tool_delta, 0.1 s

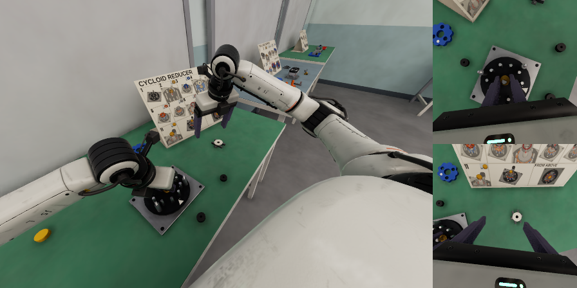R -21 334 455, -16 95 26, 85 0 53, 108. L -162 425 255, 3 93 36, 100 1 -10, 27. Base. Camera 464, 0 67 74, 100 0 0

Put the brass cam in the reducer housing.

R500500500 L500500501500500500515 B500500500
